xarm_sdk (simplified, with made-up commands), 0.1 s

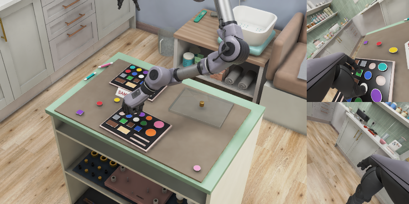R 544 -327 104, 0 0 -100, 100 0 0, 96, tips 15 -12 123, 26 105 124, 5 106 125, -16 106 122, -40 102 103. L 290 525 65, 3 1 -100, -89 -45 -3, 22, tips 15 -21 124, 23 -71 126, 5 -44 70, -11 -41 62, -27 -39 55. Base. Camera -82 1749 1222, 17 -74 -65, -97 -23 0
right.set_servo_cartesian([543.8, -326.6, 103.5, -180.0, 0.0, 90.0])
right.set_gripper_position(850)
right.move_thumb(15.0, -12.1, 123.1)
right.move_index(25.9, 105.4, 124.4)
right.move_middle(5.0, 106.3, 125.3)
right.move_ring(-16.1, 106.2, 121.7)
right.move_little(-39.7, 102.0, 103.2)
left.set_servo_cartesian([289.6, 525.1, 64.6, -178.4, -0.4, -63.3])
left.set_gripper_position(191)
left.move_thumb(14.8, -20.8, 124.3)
left.move_index(22.6, -71.2, 125.9)
left.move_middle(5.0, -43.6, 69.7)
left.move_ring(-11.4, -40.6, 62.1)
left.move_little(-27.3, -38.6, 55.5)
base.move(0.0, 0.0, 0.0)

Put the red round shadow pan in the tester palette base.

right.set_servo_cartesian([544.1, -327.0, 103.7, -180.0, 0.0, 90.0])
left.set_servo_cartesian([333.6, 507.5, 74.6, -178.9, -0.3, -71.8])
left.set_gripper_position(192)
left.move_thumb(14.6, -20.8, 124.3)
left.move_index(22.4, -71.5, 125.9)
left.move_middle(5.0, -43.6, 73.2)
left.move_ring(-11.5, -39.9, 65.1)
left.move_little(-27.4, -37.8, 58.7)
base.move(0.0, 0.1, 0.0)
